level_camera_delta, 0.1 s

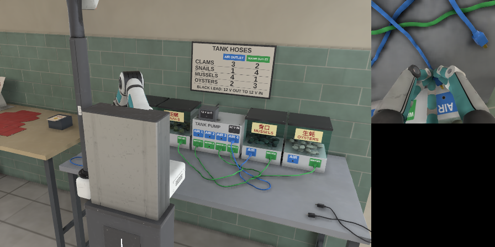R -346 717 1681, 8 98 20, 5 -21 98, 14, tips 0 -11 145, 11 -3 145, 14 12 146, -12 10 147, -11 -3 145. Base. Camera 751, 1 34 94, 100 -2 0

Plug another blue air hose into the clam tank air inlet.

R503497507502508502486t500512493i483506489m483485487r516484486l517506489 B500500500
